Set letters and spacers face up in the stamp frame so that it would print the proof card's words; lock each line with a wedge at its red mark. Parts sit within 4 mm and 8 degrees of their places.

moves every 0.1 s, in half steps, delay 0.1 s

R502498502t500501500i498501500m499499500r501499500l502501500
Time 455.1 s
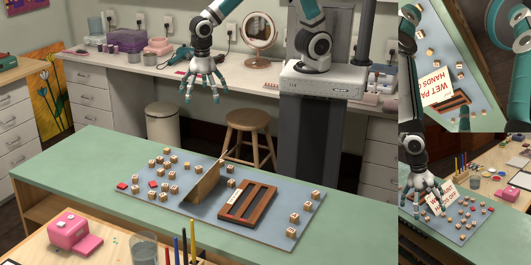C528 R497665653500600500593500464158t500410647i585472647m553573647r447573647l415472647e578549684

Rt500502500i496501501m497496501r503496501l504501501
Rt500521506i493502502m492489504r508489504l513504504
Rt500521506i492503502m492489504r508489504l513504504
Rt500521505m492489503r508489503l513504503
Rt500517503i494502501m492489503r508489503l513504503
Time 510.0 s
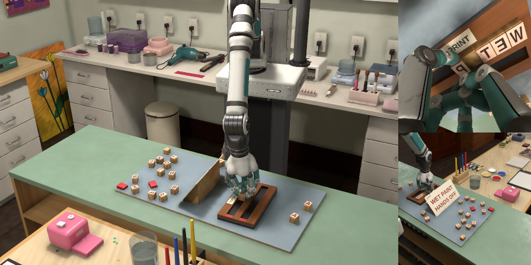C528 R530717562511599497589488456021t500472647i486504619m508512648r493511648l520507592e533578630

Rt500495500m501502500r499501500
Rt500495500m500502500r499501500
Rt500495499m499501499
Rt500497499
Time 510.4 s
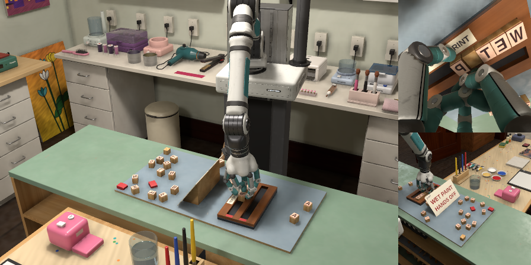C528 R530717562511599497589488456028t500466647i486504619m511513648r491513648l520507592e533578630

Rt500500499
Rt500502498
Rt500501499r499500499
Rt500499500
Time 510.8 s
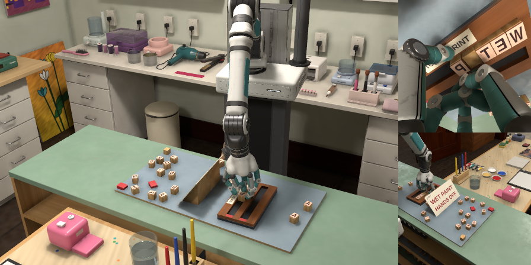C528 R530717562511599497589488456030t500465646i486504619m510513647r491513648l520507592e533578630

Rt500498501
R500494502500498500500t500498501
R504478500500492500500t500499501
R511464495500482502500
R536466480500462504500
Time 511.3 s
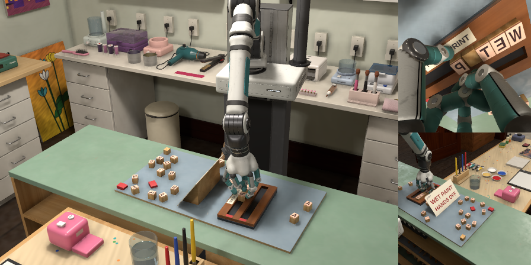C528 R530715561511599498591489460031t500463646i486504619m510513647r490513647l520507592e534576631

R562480462499444506500
R580494450499428506500
R586498446499420508500
R588498447497416508500
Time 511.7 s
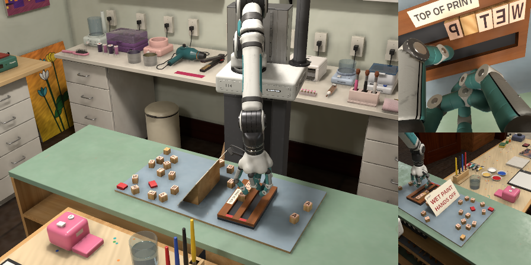C528 R541711554508600501600492496031t500463646i486504619m510513647r490513647l520507592e540579628

R590498447495416506500
R588498447495422506500
R579504452496432504500
R553518469496454502500
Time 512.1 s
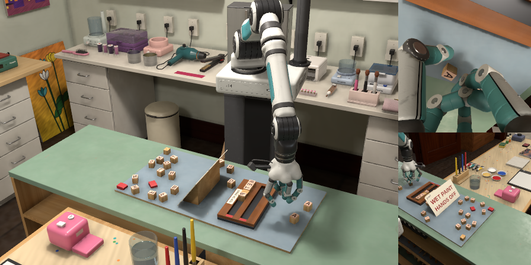C528 R563711541501600502581499559031t500463646i486504619m510513647r490513647l520507592e554590622

R526528487496476500500
R506520497498490500500
R500506500498498500500
hold
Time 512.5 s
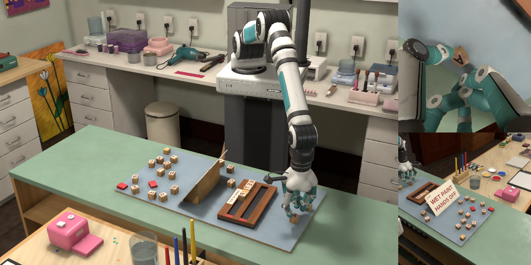C528 R568716538500600501570500572031t500463646i486504619m510513647r490513647l520507592e556594620

hold
R498506502500502500500
R498516502500504500500
R498520502
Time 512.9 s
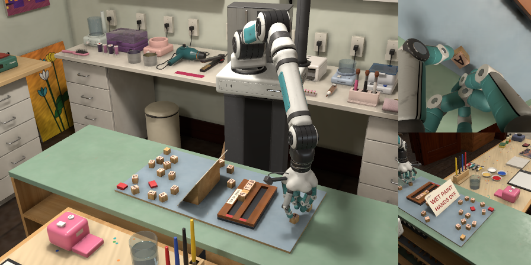C528 R568717537500600500570500571031t500463646i486504619m510513647r490513647l520507592e556594620

R498514502
R498506502
hold
hold
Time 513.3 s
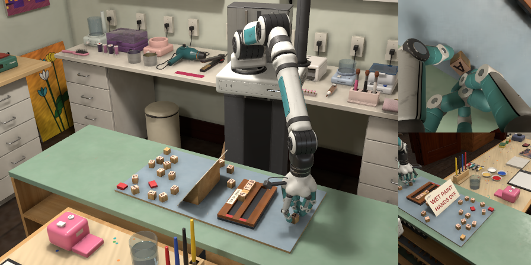C528 R568720537500600500571500570031t500463646i486504619m510513647r490513647l520507592e556597619

R500498502
Rt500502502m498498500r502498500
hold
Rt500503501
Rt500506500m499498500r502498500
Rt500506499m499498500r502498500
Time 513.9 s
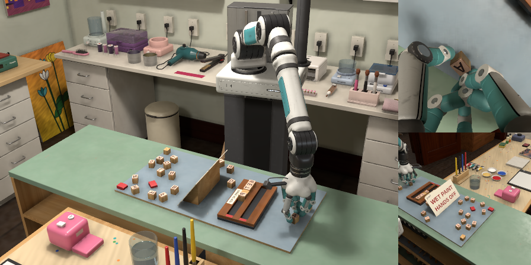C528 R568720537500600500571500570026t500466648i486504619m508512647r492512647l520507592e556597619

Rt500506499m499498500
Rt500506498m498497499r502497499
Rt500505499m498497499r502497499
Rt500509497m497497498r502496498
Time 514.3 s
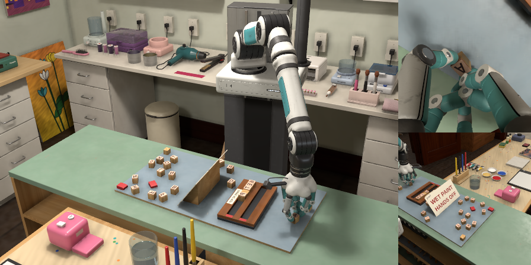C528 R568720537500600500571500570019t500472647i486504619m508510647r493510647l520507592e556597619

Rt500509497m497497498
Rt500509497
Rt500509496m498496498
Rt500509497
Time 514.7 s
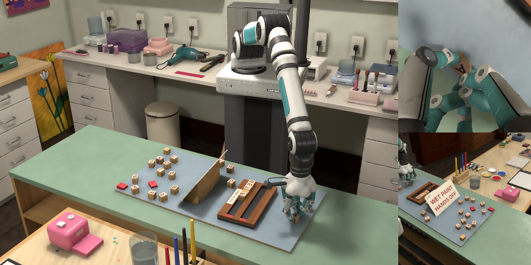C528 R568720537500600500571500570018t500475647i486504619m507511647r493510648l520507592e556597619

R498496504500502500500t500508497
R491486507498518500500
R481474510498538500500
R470472515498562502500
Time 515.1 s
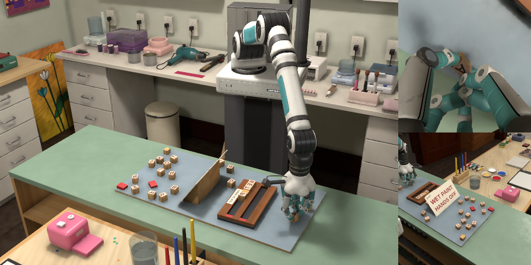C528 R567719538500600500577500564018t500475647i486504619m507511648r493511648l520507592e555596619

R462480518500580502500
R462486520500588502500
R464488518500590502500
R468488517500590504500
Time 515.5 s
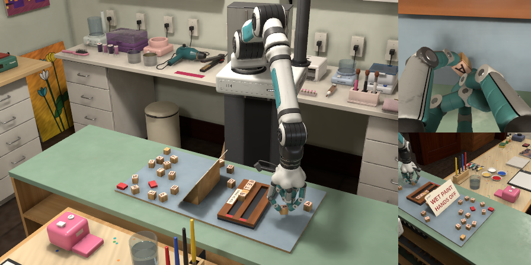C528 R559715541498600500599502511018t500475647i486504619m507511648r493511648l520507592e552590621

R470490517502590504500
R470492517502590502500
R470490515502590502500
R471490513502590502500
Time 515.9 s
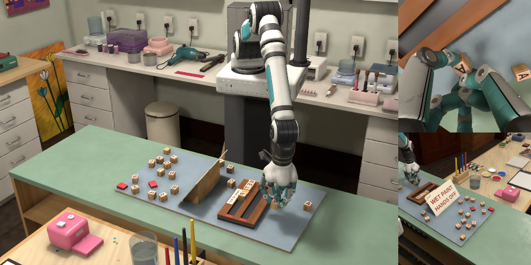C528 R553714544497600502585504447018t500475647i486504619m507511648r493511648l520507592e550587623

R473492513502590502500
R472494515502592502500
R472492515502592502500
R472492515502590500500
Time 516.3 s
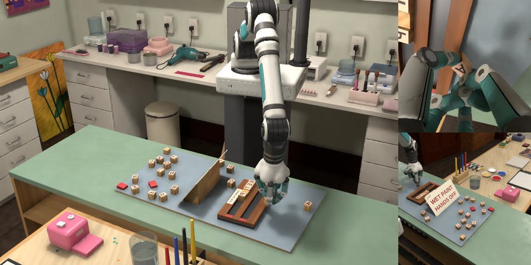C528 R547712547498600506534506406018t500475647i486504619m507511648r493511648l520507592e547586623

R472492515502590500500
R470492515502590500500
R471492513502590498500
R470494515502590498500
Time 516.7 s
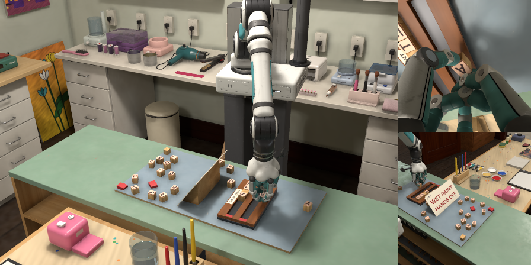C528 R541711550502600507469508405018t500475647i486504619m507511648r493511648l520507592e543584624

R470494515502590498500
R470492515502590498500
R468492517500590498500
R466494519500590498500
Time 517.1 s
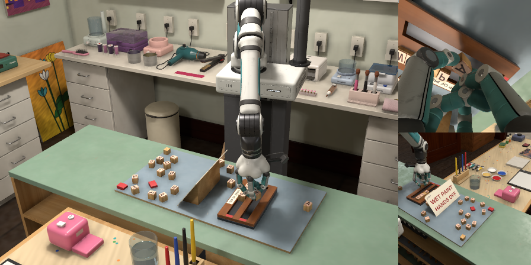C528 R535710552508600506417510445018t500475647i486504619m507511648r493511648l520507592e538582626

R466494519500590496500
R464496520500592496500
R462496520500588498500
R464502520500578498500
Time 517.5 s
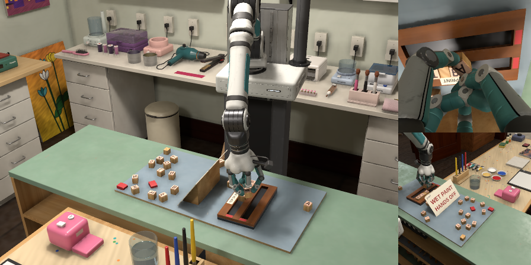C528 R528710556512599499401512508018t500475647i486504619m507511648r493511648l520507592e533578630

R468508517498564498500
R481508510498538500500
R493502505
hold
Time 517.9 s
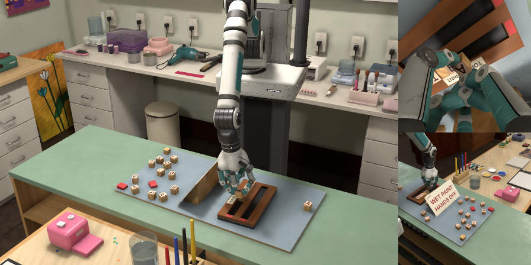C528 R523711558512599494411513545018t500475647i486504619m507511648r493511648l520507592e530576632

R498498502500500500500
R498500504
R500508504500498498500
R499516506
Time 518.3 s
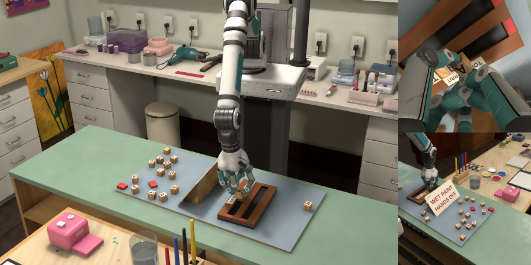C528 R523711558512599494412513545018t500475647i486504619m507511648r493511648l520507592e530576632

R500518504498498498500
R500514502
R496508504
R493502505500500502500
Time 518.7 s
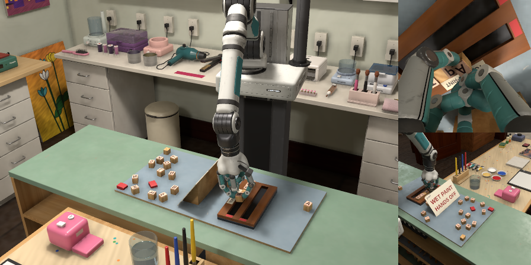C528 R523715558513599494411514543018t500475647i486504619m507511648r493511648l520507592e529578630

R500500504505500511500
R508502501510500519500
R510508501514500524500
R510508501512500523500
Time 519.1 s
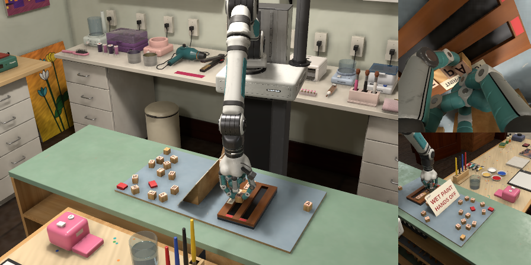C528 R523716559504600498410504544018t500475647i486504619m507511648r493511648l520507592e531579629

R506504503507500515500
R504500504503500506500
hold
R500498504
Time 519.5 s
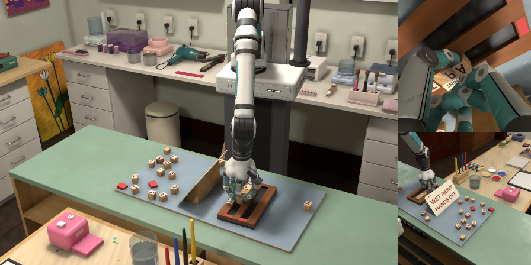C528 R524717559494600503410493544018t500475647i486504619m507511648r493511648l520507592e535581627

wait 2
Rt500497499m500499500r498502500
Rt500495500m501501500
Rm502502500
Rt500495500r498502500
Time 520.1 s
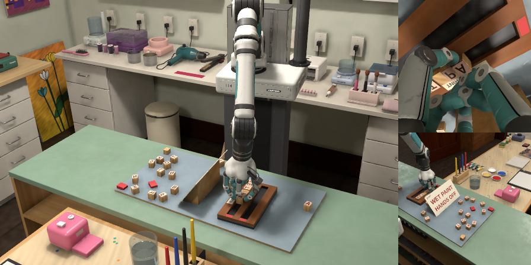C528 R524717559494600503410494544021t500472647i486504619m507511648r492512648l520507592e536581627

Rt500495500r499501500
Rt500495500
Rt500495499r500500499
Rm501501499
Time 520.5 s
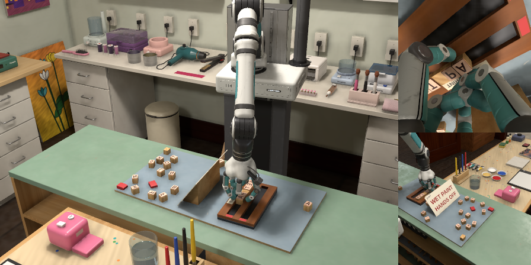C528 R524717559495600503410494544028t500467647i486504619m509513648r490513648l520507592e536581627

Rt500499499
Rt500502499
Rt500501499m500500499
Rt500500501m500499500
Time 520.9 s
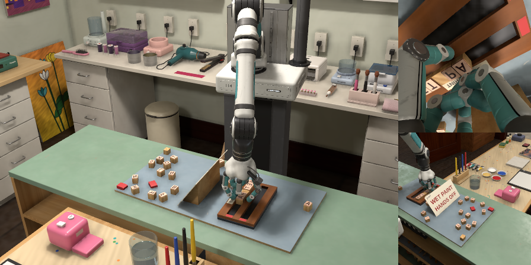C528 R524717559495600503410494544030t500464646i486504619m509514647r491513646l520507592e536581627

R500494502t500498501
R500474502
R497448506498498500500
R494422523498488500500
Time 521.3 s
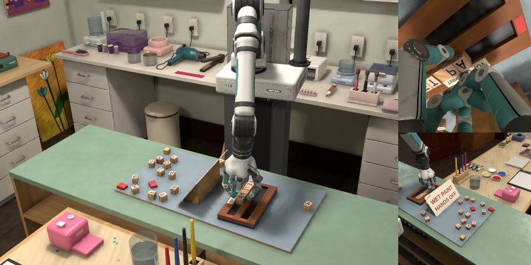C528 R524714559494600503410494544030t500463646i486504619m510513647r491513647l520507592e536580628

R487408549498476500500
R478416582496466500500
R471436608496458500500
R467458621496454498500
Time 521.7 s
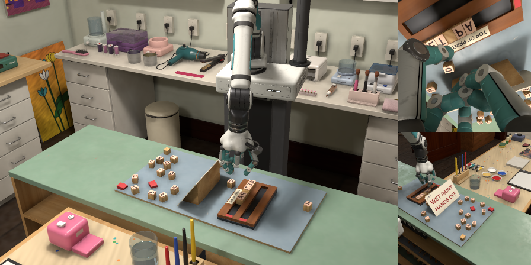C528 R521697571494600499403495526030t500463646i486504619m510513647r491513646l520507592e536565642

R467472625494450497500
R465484629494450497500
R465496629496450496500
R467520623496454496500
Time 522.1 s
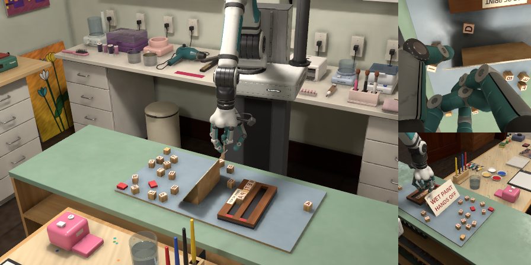C528 R514692598498600493401497490030t500463646i486504619m510513647r491513646l520507592e534552662

R470546612496456496500
R479576584498460498500
R489594553498464498500
R495588526500472498500
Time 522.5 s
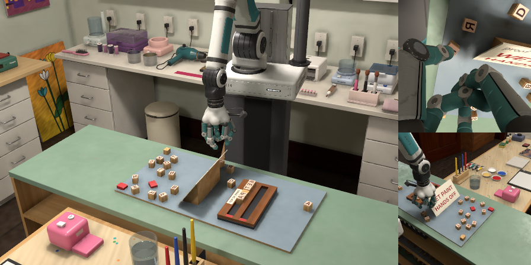C528 R509704618503599491408499461030t500463646i486504619m509513647r491513647l520507592e529550668

R499566510500480500500
R500536502
hold
hold
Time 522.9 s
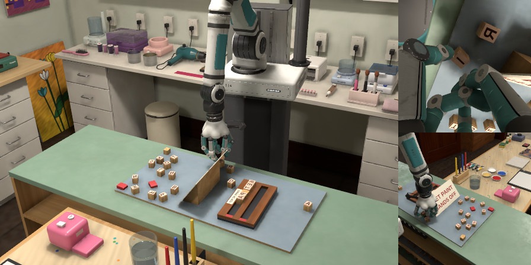C528 R509716620505599491413500450030t500463646i486504619m509513647r491513647l520507592e522558656

R500498502
R500500502
R500508500
R500518500
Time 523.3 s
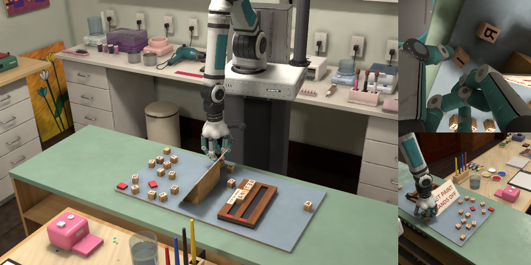C528 R509716620505599491413499450030t500463646i486504619m509513647r491513647l520507592e521558656

R500520500
R502516500
R502508500
hold
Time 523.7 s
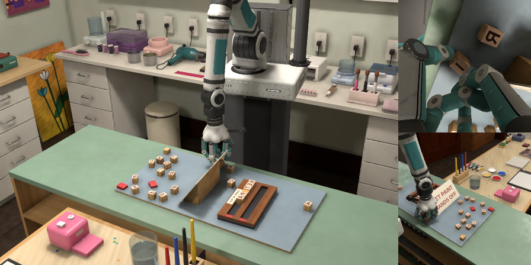C528 R509720620505599491413500450030t500463646i486504619m509513647r491513647l520507592e520560653

hold
Rt500504501m498498500r501498500
Rt500502502
Rt500503502
Rt500505500m498498500r502498500
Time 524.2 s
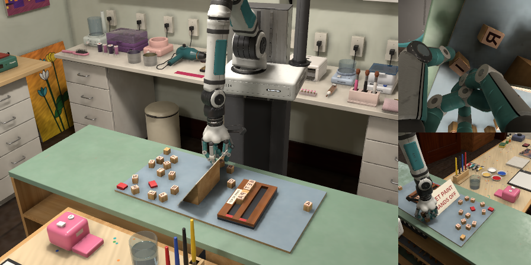C528 R509720620505599491413499450026t500466648i486504619m508512647r491512647l520507592e520561652

Rt500506499m499498500r502498500
Rt500507499m498497500
Rt500506499m498497499r502498500
Rt500507498m497496498r502497499
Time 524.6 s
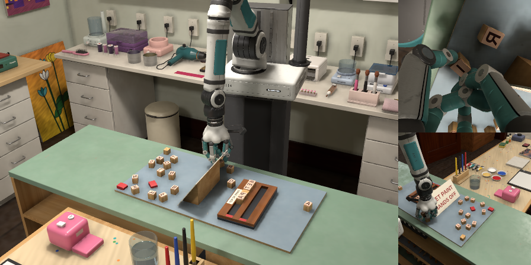C528 R509720620505599491413499450020t500472648i486504619m507510647r492510647l520507592e520561652

Rt500509497m496495497r502497499
Rt500509497
Rt500509497
Rm497495497r503496498
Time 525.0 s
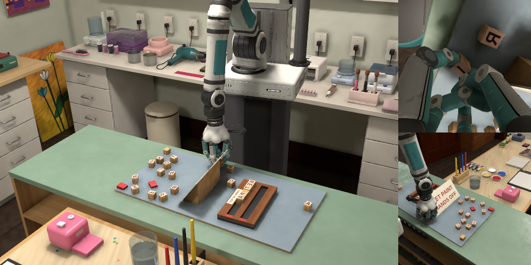C528 R509720620505599491413499450018t500474648i486504619m506510648r492511648l520507592e520561652

R498496502t500507497
R498476502t500506498
R500450502
R502418500500506498500
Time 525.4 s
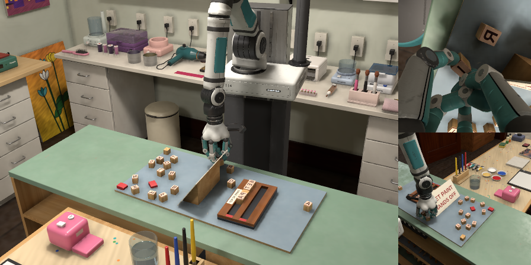C528 R509717619505599491413499450018t500474648i486504619m506510648r493511648l520507592e521560654

R503398494500512498500
R505392472502520498500
R509400447502528496500
R513424415503534494500
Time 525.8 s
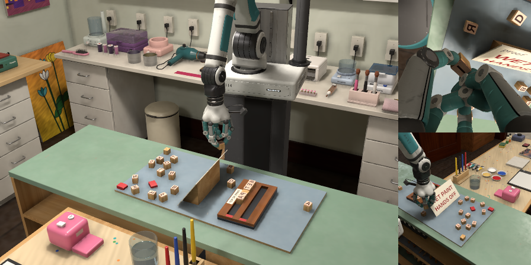C528 R510696615505599491408501460018t500474648i486504619m506510648r493511648l520507592e530550670

R517452393503538492500
R518482381501544492500
R521500377501548494500
R520514379499550494500
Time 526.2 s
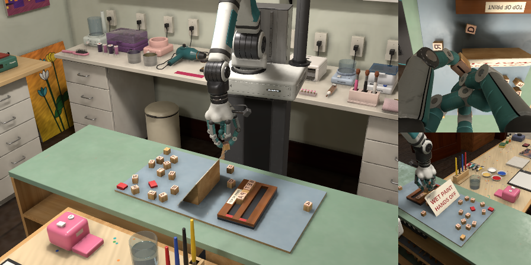C528 R514688592506599491401505489018t500474648i486504619m506510648r493511648l520507592e532550666

R520524381499550494500
R520536385497548492500
R519548393497546494500
R515564411496540496500
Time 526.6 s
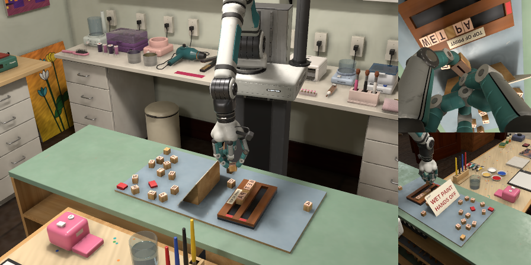C528 R518694567507599489403510524018t500474648i486504619m506510648r493511648l520507592e531560649

R511574431496534496500
R506570460496524498500
R502556484496514500500
R498530500496508500500
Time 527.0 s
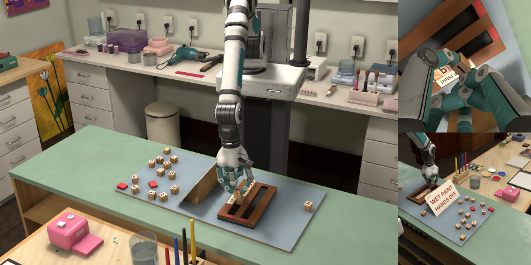C528 R521709554506599486411512544018t500474648i486504619m506510648r493511648l520507592e531573634

hold
hold
hold
R498510504498502496500
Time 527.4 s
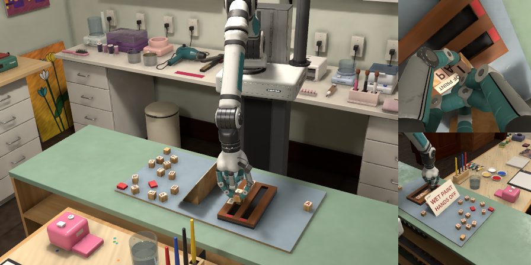C528 R521711554506599485412513546018t500474648i486504619m506510648r493511648l520507592e530575632

R497522508497504494500
R497524508496504496500
R498514504
R498506504
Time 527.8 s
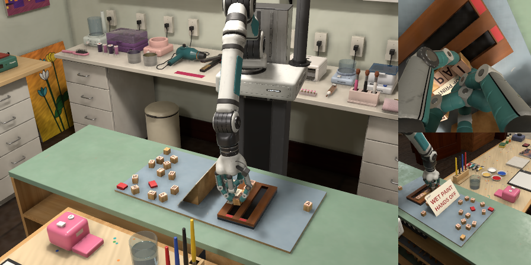C528 R520715554509598483414516548018t500474648i486504619m506510648r493511648l520507592e529577631

R495502506500500502500
R500502504505500511500
R506504503510500519500
R510506501512500523500
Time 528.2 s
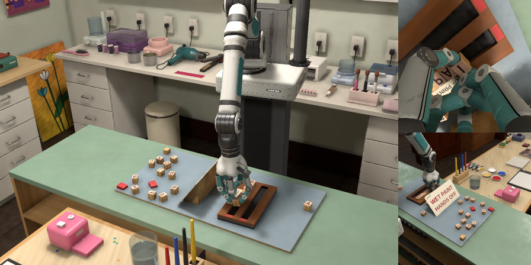C528 R520716555504599485413511548018t500474648i486504619m507510647r493510648l520507592e530578631

R510506501512500523500
R506502503506500517500
R502498504503500508500
Rt500500499
